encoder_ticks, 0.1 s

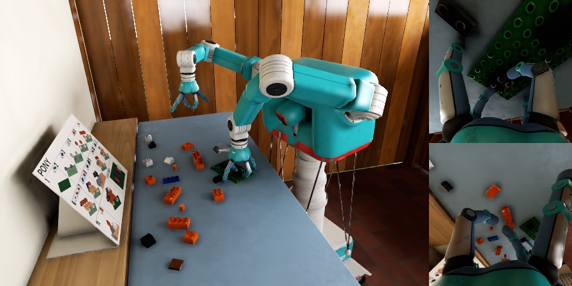R joints 89 88 -68 119 107 -92 -51, 402 -341 201, 1 -1 -100, -21 98 -1, 12, tips 0 -13 111, 96 0 109, 0 13 111, -96 0 109. L joints 122 13 -117 103 -69 41 15, 349 -17 9, 0 -1 -100, 15 -99 1, 32, tips 0 23 110, 76 0 121, 0 -23 110, -76 0 121. Torso joints 303. Base. Camera 886 891 651, -39 -81 -43, -89 45 -5
3061,3050,1279,3397,3261,1000,1473,12,0,-13,111,96,0,109,0,13,111,-96,0,109,3437,2200,712,3216,1266,2514,2217,32,0,23,110,76,0,121,0,-23,110,-76,0,121,303,0,0,2048

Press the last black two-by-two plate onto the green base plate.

3061,3050,1278,3397,3261,1000,1473,13,0,-13,111,96,0,108,0,13,111,-96,0,108,3442,2206,716,3221,1269,2518,2217,34,0,24,110,78,0,120,0,-23,110,-78,0,120,303,0,0,2048
